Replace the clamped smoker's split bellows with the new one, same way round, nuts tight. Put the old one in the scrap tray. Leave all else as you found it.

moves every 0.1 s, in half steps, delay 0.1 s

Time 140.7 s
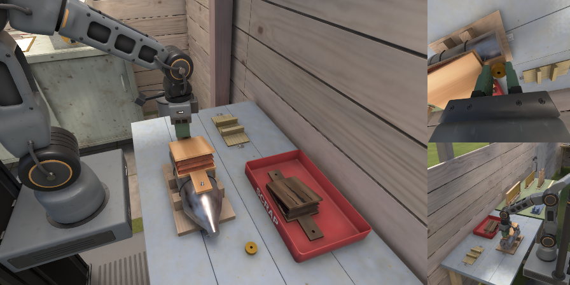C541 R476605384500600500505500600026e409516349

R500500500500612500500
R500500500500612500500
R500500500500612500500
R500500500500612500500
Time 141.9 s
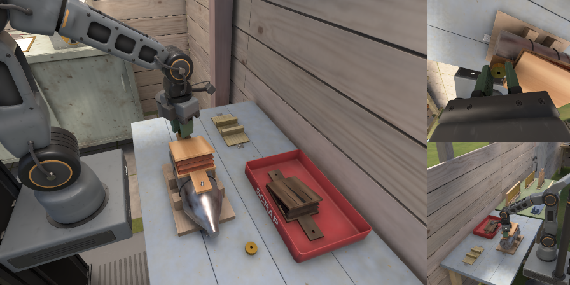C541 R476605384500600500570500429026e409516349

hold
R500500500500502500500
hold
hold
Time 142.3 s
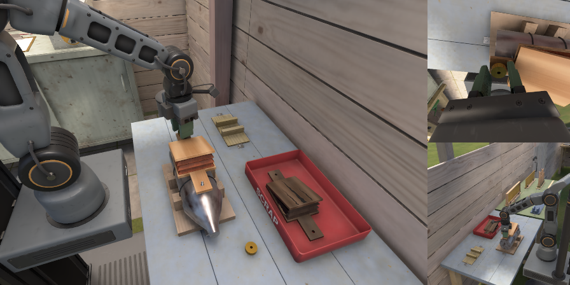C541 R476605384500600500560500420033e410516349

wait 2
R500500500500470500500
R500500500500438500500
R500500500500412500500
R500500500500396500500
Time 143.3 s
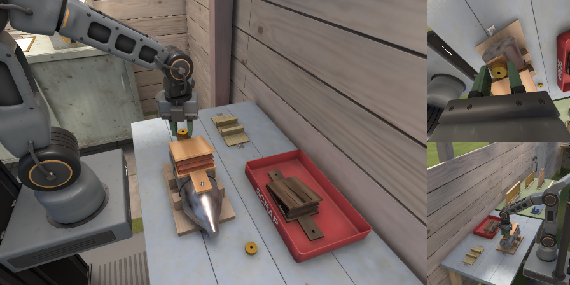C541 R476605384500600500598500519033e410516349

R500498500500386500500
R500500500500386500500
R500500500500388500500
R500500500500388500500
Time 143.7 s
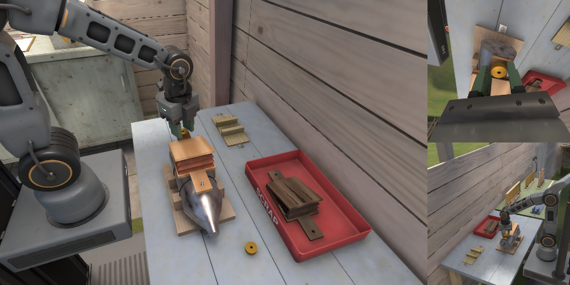C541 R476605384500600500560500580033e409516349

R500500500500388500500
R500500500500388500500
R500500500500388500500
R500500500500388500500
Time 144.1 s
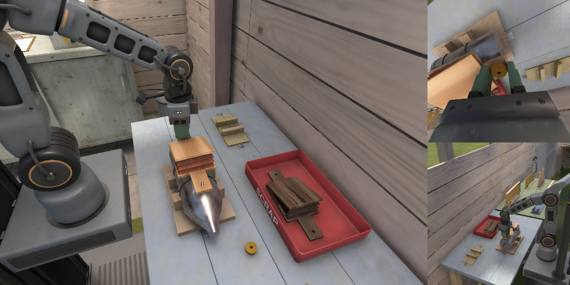C541 R476605384500600500471500596033e409516349

R500500500498388500500
R500498500498388500500
R500498500500386500500
R500500500500386500500
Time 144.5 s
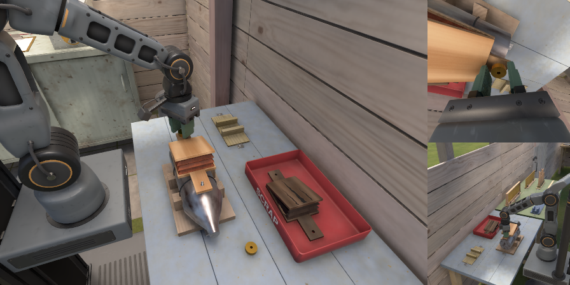C541 R476605384500600500415500553033e409516349

R500500500500388500500
R500500500500388500500
R500500500500386500500
R500500500500388500500
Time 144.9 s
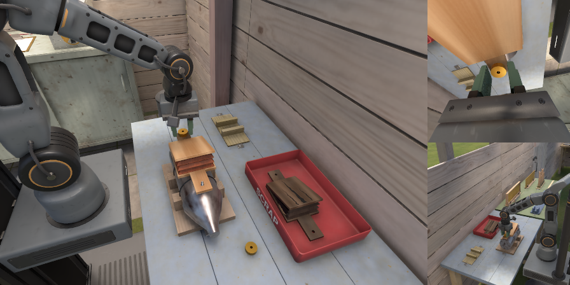C541 R476605384500600500404500471033e409516349

R500500500500390500500
R500500500500388500500
R500500500500388500500
R500500500500390500500
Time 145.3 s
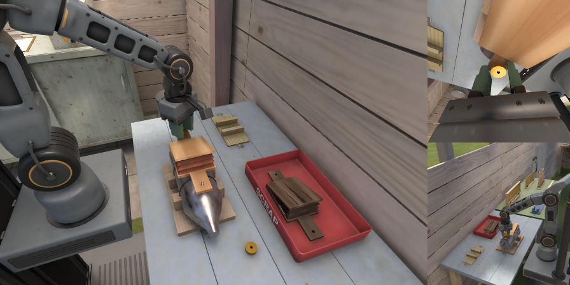C541 R476605384500600500456500410033e409516349

R500498500500404500500
R500498500500424500500
R500500500500454498500
hold
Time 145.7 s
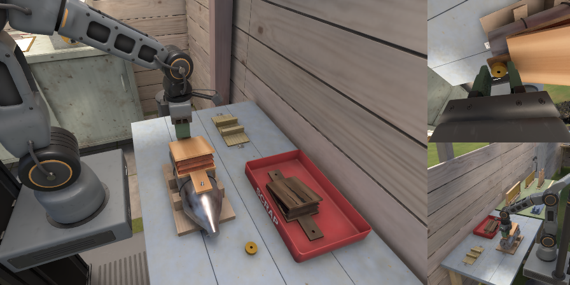C541 R476604384500600500530500404033e409516349

R500500500500498500500
R502500500500502500467
hold
R500500498500500500500
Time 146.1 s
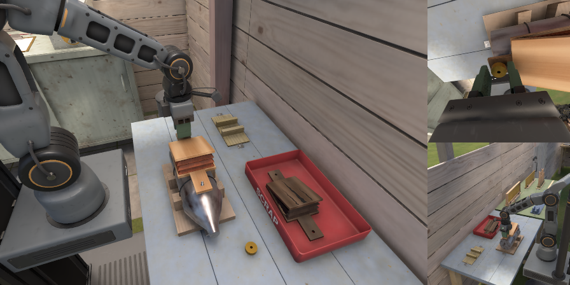C541 R476605384500600500532500405033e409516349

hold
hold
hold
hold
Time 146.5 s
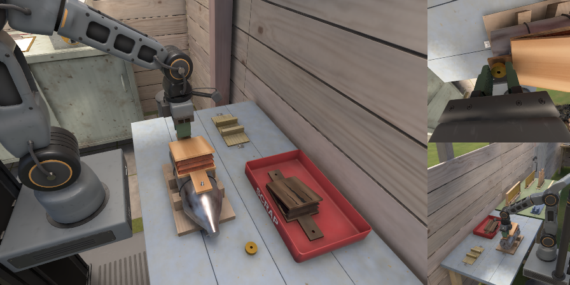C541 R476605384500600500532500405027e409516349

hold
R500500500500530500500
R500500500500564500500
R500500500500590500500
R500500500500602500500
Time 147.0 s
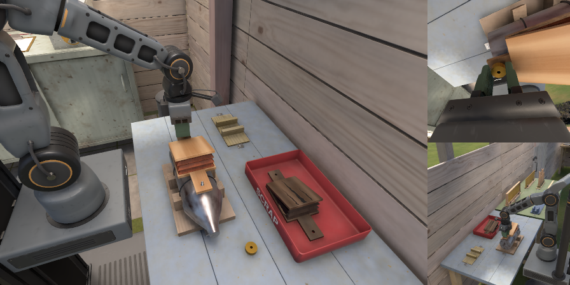C541 R476605384500600500510500400027e409516349

R500500500500610500500
R500500500500612500500
R500500498502614500500
R500500498502614500500
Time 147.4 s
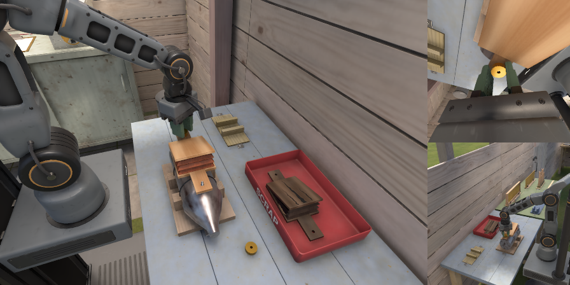C541 R476605384500600500436500423027e409516349

R500498498500614500500
R500498498500612500500
R500498498500610500500
R500498498500612500500
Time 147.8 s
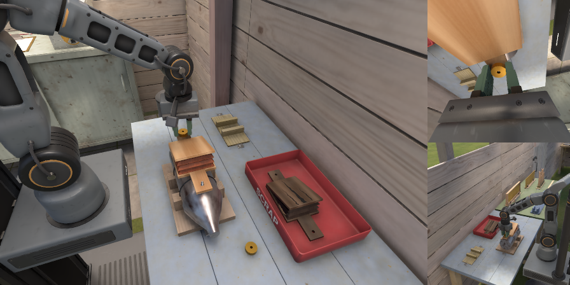C541 R476605384500600500400500496027e409516349

R500498500500612500500
R498498500500612500500
R498498500500614500500
R500498500500614500500
